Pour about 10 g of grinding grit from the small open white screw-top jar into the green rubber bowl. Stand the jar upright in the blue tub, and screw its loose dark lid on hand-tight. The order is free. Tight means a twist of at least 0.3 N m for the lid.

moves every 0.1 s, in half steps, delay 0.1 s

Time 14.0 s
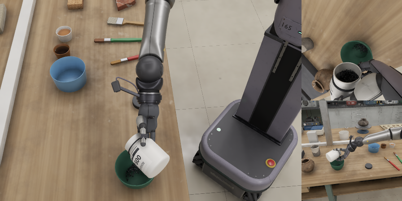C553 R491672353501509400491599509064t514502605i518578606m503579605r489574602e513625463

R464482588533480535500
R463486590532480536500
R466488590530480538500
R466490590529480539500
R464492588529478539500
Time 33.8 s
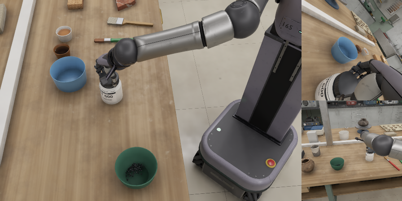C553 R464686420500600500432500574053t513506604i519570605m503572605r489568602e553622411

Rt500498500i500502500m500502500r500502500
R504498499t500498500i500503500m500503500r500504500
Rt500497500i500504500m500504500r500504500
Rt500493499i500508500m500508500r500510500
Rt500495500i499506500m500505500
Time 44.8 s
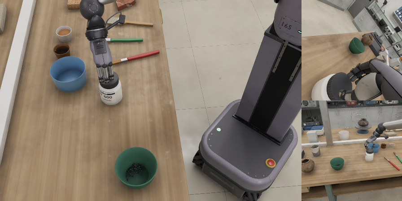C553 R465681420500600500535500406031t513518605i517561605m503561605r490561602e514616479

R506498500499480499500
hold
hold
hold
R504506504
R506514508
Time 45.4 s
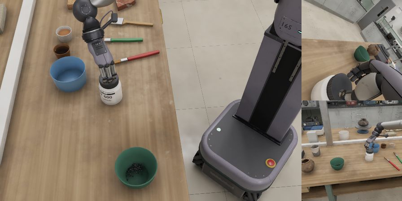C553 R465681420501600499543499410031t513518605i517561605m503561605r490561602e514618476

R506520508
R503524506
R501532501
R501544501501506501500
R501546501501532499500
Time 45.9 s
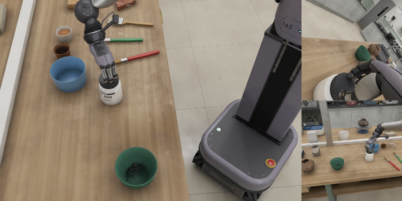C553 R466683421499600499542499409031t512517604i517561605m503560605r490561602e513618477

R500546500501564499500m500501500
R499546501500590497500t502502500i501501500
R499544501500598497500t505502501i500502501
R497544503499576496500t506504500i500500501m499500500
R499544504499546496500t508510499i499498500m500498500
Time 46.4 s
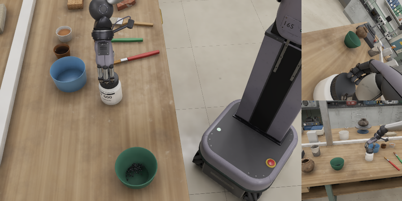C553 R466683420498600499494499400031t504516603i519558604m503560605r490561602e516611487

Rt509516498i499495499m500496499
Rt509514498
Rt509512499i499496500m500498500
Rt508507500i499498500m500501500
R499544504503504497500t506502502i499500501m500502501
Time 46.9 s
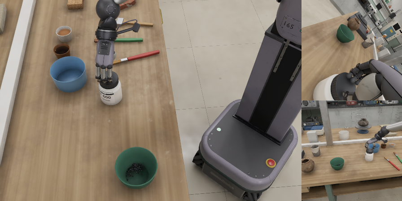C553 R466683420498600498485497401022t508523602i518557604m503557604r490561602e517610488

R499548504503508497500t505499502i499501501m500503501
R499550504503518497500t504497502i500502501
R499552504504530496500
R499554504504542496500t504496502i500503501
R499554504504552496500m500502501
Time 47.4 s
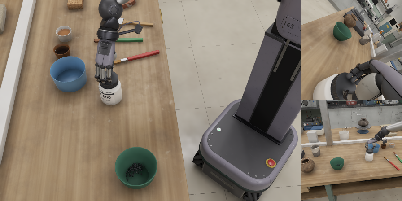C553 R466683420498600498472498404021t507524602i518556604m504559604r490561602e518607487

R499554504501556496500t506496502
R497552506501558496500
R499552507501558496500t508496503i499506502
R499552507503554494500
R500552508503544494500t510495503
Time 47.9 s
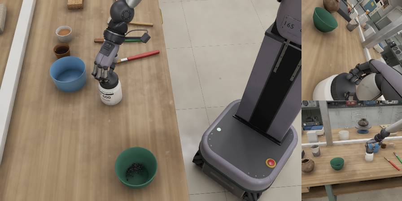C553 R466683419497600498439497420021t502523601i518555604m504559604r490561602e522595478

hold
R502552510503516494500t511495503
hold
hold
hold
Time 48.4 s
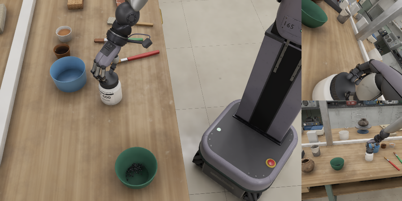C553 R465683420496600498430496429021t502524601i518555604m504559604r490561602e523592472

R502522507t510494503
R500496508504494493500t510493503i500506501m499502501r500501500
R500488506503466494500t509492503i500507501m499504501r500502500
R501484504501432496500t507491502i500507501r500503500
R503484503499404499500t504492501i500506501m500504501e462586597
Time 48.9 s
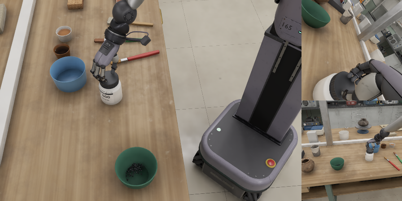C553 R465683420500600500441500419031t511518604i518562605m503562605r490563602e523594479

R501486504499392501500i500503500m500502500e460600570
R500492506499388501500t500498500i500501500
R499496504499386501500
R499498507500386500500
R500498506499390499500
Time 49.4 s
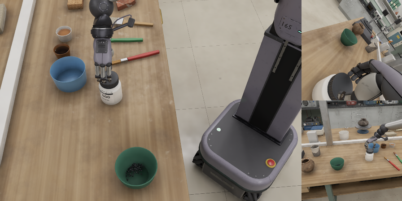C553 R465681421500600500512500401038t513514604i518564605m503564605r490564602e516611484

R504498501497420500500
R506500500497452500500
R506500500t500501500
R504498501500494500500
R503498500
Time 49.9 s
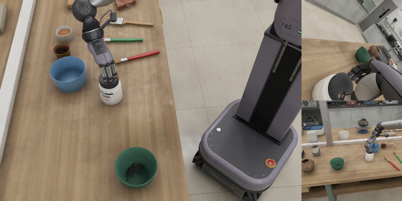C553 R465681421500600499546499411037t513515604i518564605m503564605r490564602e514617476

hold
R503504500
R503510500
R501516501
R501522501
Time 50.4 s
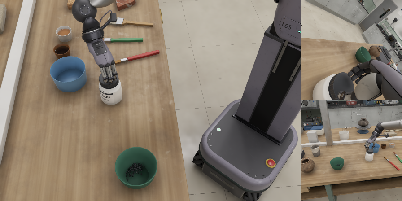C553 R465682421500600499546499411037t513515604i518564605m503564605r490564602e513618475

R501528501
R503538500
R501546501
hold
R499546501
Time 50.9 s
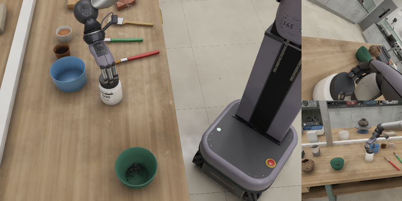C553 R466683421499600498546499411038t512513604i517563605m503563605r490564602e513619474

Rm501501501
Rt501502501i501502501
Rt501503501
R499546504503502497500t501504501i500501501m500500501r500499500
R499546504501518496500t501511499i500496500m500498500
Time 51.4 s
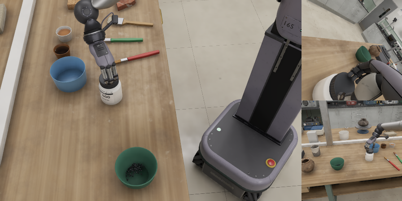C553 R465683421499600498545499411038t512512604i518562605m504563605r490564602e513619474

R499548504501538496500t502522496i499490499m500495499
R499548504501564496500t504530492i499486497m500492498
R497548503501582496500t505529493
R499550501501596496500t507521496i499491499m500498500r500493500
R501548499501600496500t508514498i499496500m500502501
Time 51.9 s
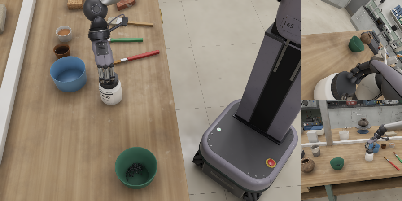C553 R465684421499600498506498400025t504517603i518554602m504555603r490562602e515613484

R503546497503602497500t509510500i500502502m500504502
R503546500503598497500t509506500i500506502m500505502
R500546506501574496500t510504501i500507503m500506502
R499546510501544496500t511502501i500508503
Rt511500501i500508503
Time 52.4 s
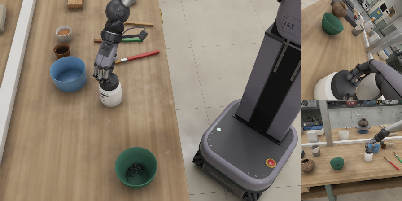C553 R466684419498600498452497412023t501519602i518552602m504557602r490557602e520600483

Rt511499502i499509503m499505503
Rt511498502i499509503
Rt511497502
R499530510r500501500
R499502510t511496502i499510503m500506502r500504500
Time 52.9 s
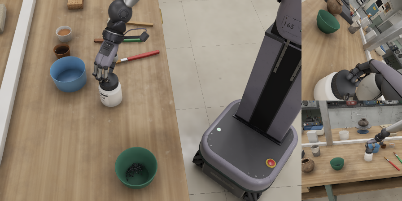C553 R466684420497600497450496413024t503519602i518553602m504558603r490557602e520599483

R499488507501508493500t510495502i499511503m500507502r500507500
R499486504491520489500r500507500
R499486501481530488500t503491501i500513501m500510501r500510500
R500488500476536488500t501485500i500520500m500515500r500516500
R503490500473538488500t500481500i500519500m500518500r500517500
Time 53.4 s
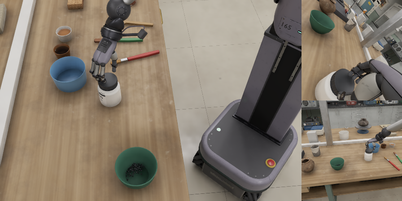C553 R465682421504599491439495421050t513509605i518572605m504571605r490570602e522597485

R503492500473538488500t500486500r500513500
R501494501473538485500i500504500r500507500
R500494500473538485500
R500496500473538485500
R500496500474540486500
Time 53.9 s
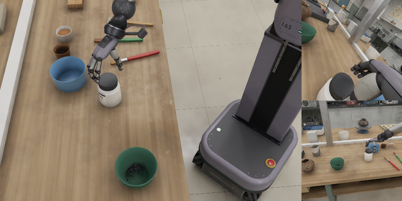C553 R465680420508595471420489441076t513495605i518584605m504583605r490584602e522598490

R501496501474540486500
R503496500473538488500
R503496500472538486500
R501498501472538486500
R503498503473538485500
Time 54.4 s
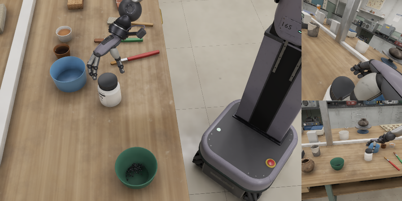C553 R465680420506587452406488467076t513495605i518583605m504583605r490584602e522600494

R503498503473538485500
R504498501474538486500
R504500501474538486500
R503504500473538488500
R504514501472538486500
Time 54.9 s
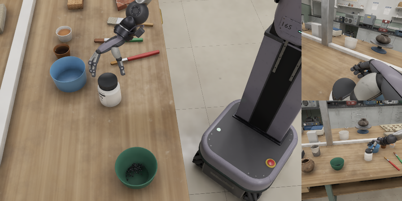C553 R465679420500577436400494494076t513495605i518583605m504583605r490584602e522604499

R503524500477534489500
R503536500486522492500
R503536500t500504500i500495500m500494500r500495500
R501534501
R501524501t500504500
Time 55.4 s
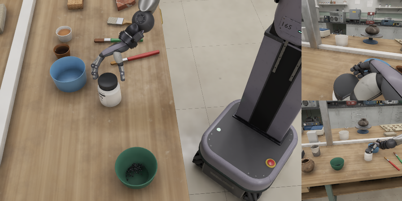C553 R465685420493570429400500509069t513498605i517579606m504579605r490580602e521612502

Rt500503500i500496500m500495501r500495500
Rt500504500i500501500m500495501r500495500
Rm500495500r500495500
Rt500503500m500495500r500495500
Rt500503500m500495500r500495500
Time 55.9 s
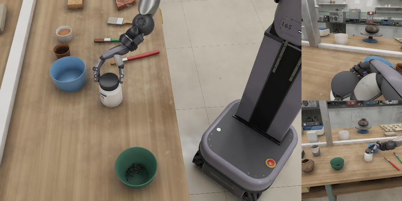C553 R465687420493570429400500509061t513503605i518579606m504573605r490573602e520614502

Rt499500500m499500500r500495500
Rt500509500i500495500m500498499r500499500
Rt501521499i500488501m500494499r500501500
Rt501529496i500484500m500491498
R501498499m500489498
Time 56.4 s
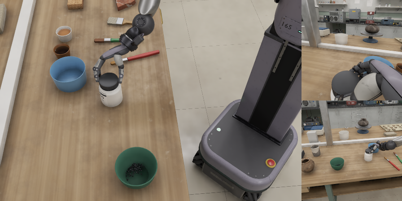C553 R465687420493570429400500509055t513507605i518575606m503574605r490570602e520614502

Rt501527495i500485499m500486498r500498500
hold
R501494499
R500474500
R496448501500502500500
R483420509500510500500
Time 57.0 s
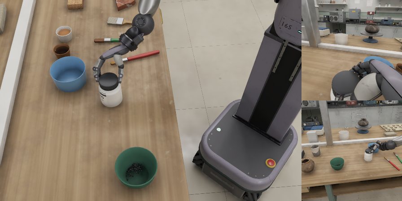C553 R465685420493570429400500509054t513507605i518574606m503573605r490569602e521611502

R469406520500522500500e525420486
R444404535500534500500e527416476
R423412548500542500500e524424464
R405430558501546501500e515438450
R395448562501546501500e505458443
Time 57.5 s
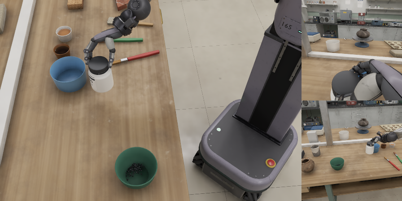C553 R455669425481570431404500527054t513507605i518574606m503573605r490569602e525596497

R391470564501546501500e494478438
R392488562499544501500e484498434
R403506556499540501500e477514438
R420518545499534501500e475526445
R449518529501522501500e480524464
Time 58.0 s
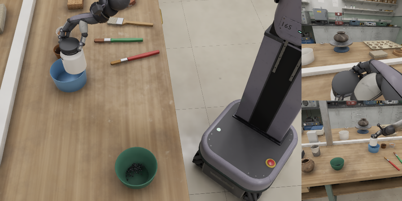C553 R433665438461569439416500554054t513507605i518574606m503573605r490569602e523595485

hold
hold
R500498503
R501498501500502500500
hold
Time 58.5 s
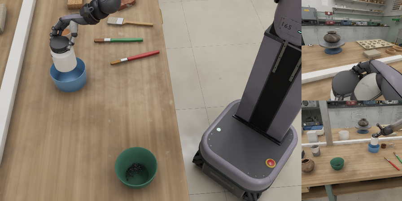C553 R428667441457570443420499560054t513507605i518574606m503573605r490569602e521597482

hold
hold
hold
R503522497
R501548496
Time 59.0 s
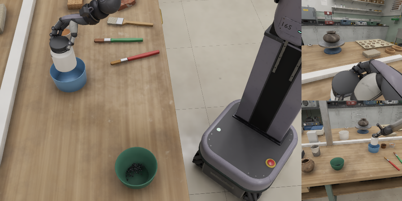C553 R428668441457570443420500560054t513507605i518574606m503573605r490569602e521597482

R501572496
R500576497
R501570499
R503560500
R503548500
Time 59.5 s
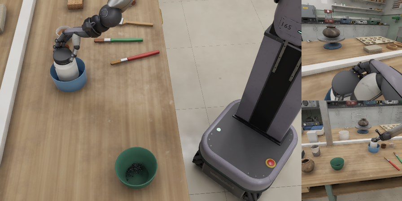C553 R428682440457570443420500560054t513507605i518574606m503573605r490569602e517608483

R503536500t500527495i499486499m501486498
R503522500
hold
hold
hold
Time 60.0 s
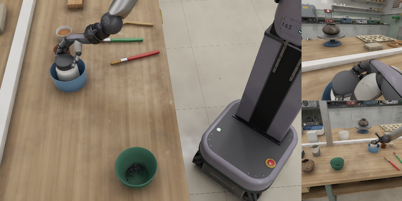C553 R428686440456569443420499560054t513507605i517574605m504573605r490569602e515611483

R501504501t500521498i499489500m500490499
Rt500507500i500496500m500497500
Rt500499500i500501500m500501500r500501500
Rt500498500i500502500m500502500r500503500
Rt499498500i500504500m500504500r500504500
R504496501i500502500m500502500r500502500
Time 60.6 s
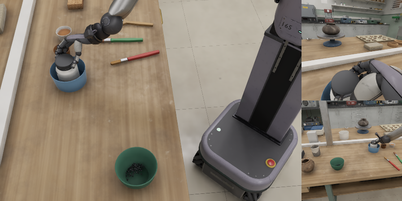C553 R428687440457570443420500560059t514504605i518576606m504574605r490570602e515611483

R509478506t499493500i500506500m500506500r500508500
R516458513t500486499i500508500m500513500r500517500
R530438526i500508500r500514500
R549426539t500492499i500506499r500509499
R573426551i500503499r500504499
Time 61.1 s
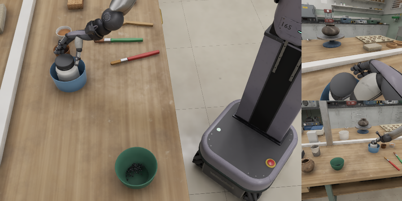C553 R429682442457570443420500560081t513492604i518586605m504587606r490586603e517607486

R593432554i500503499r500503500e562426580
R600444550e564422557
R594458541e561424529
R567474529e543444511
R537486516500500500500e525468502
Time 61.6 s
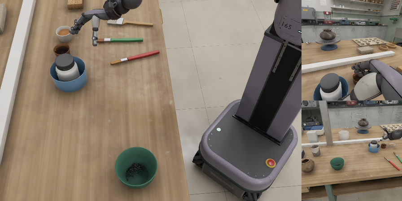C553 R447669452456569443420500560081t513489603i518589604m504589605r489590602e530591499

R516494507
hold
hold
hold
hold
hold
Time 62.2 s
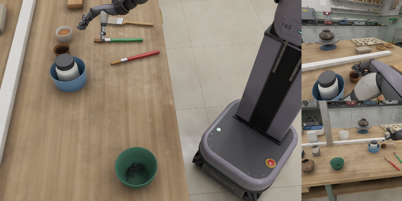C553 R450668454457569443420500560081t513489603i518589604m504589605r489590602e531589499

hold
hold
hold
hold
hold
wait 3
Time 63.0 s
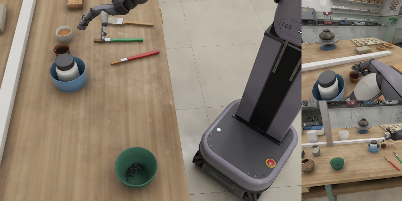C553 R450668454457569443420500560081t513489603i518589604m504589605r489590602e531589499

hold
hold
hold
hold
hold
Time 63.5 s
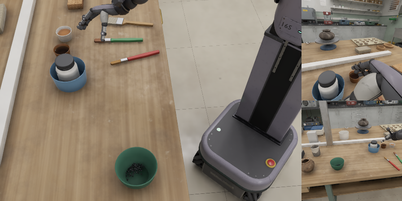C553 R450668454457569443420500560081t513489603i518589604m504589605r489590602e531589499

done
